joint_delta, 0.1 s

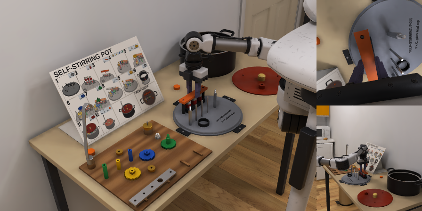R joints 58 93 -81 107 96 -98 -47, 717 -32 76, 0 1 -100, -99 -13 0, 29. Torso joints 540. Base. Camera -193 831 835, 67 -50 -54, -63 -78 -6

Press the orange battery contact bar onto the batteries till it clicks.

R500492492501491505499491 B500500500
